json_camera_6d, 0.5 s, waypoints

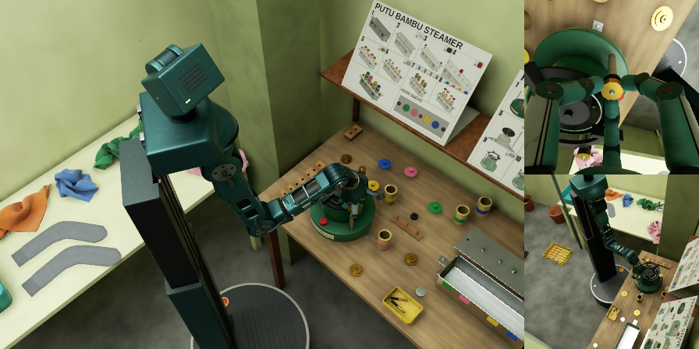R 302 112 1712, 11 60 79, -85 47 -25, 25, tips 0 -20 150, 18 11 152, -19 11 152. Base. Camera 1648, -11 -60 -79
{"arm": {"position": [0.302, 0.112, 1.712], "rotation": [0.519, 0.644, -0.562, -0.848, 0.469, -0.245], "gripper": 0.025, "thumb": [0.000, -0.020, 0.150], "index": [0.018, 0.011, 0.152], "middle": [-0.019, 0.011, 0.152]}, "base": [0.000, 0.000, 0.000]}

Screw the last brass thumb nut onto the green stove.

{"arm": {"position": [0.301, 0.101, 1.668], "rotation": [0.531, 0.637, -0.558, -0.840, 0.479, -0.253], "gripper": 0.060, "thumb": [0.000, -0.038, 0.152], "index": [0.034, 0.019, 0.152], "middle": [-0.033, 0.019, 0.153]}, "base": [0.000, 0.000, 0.000]}
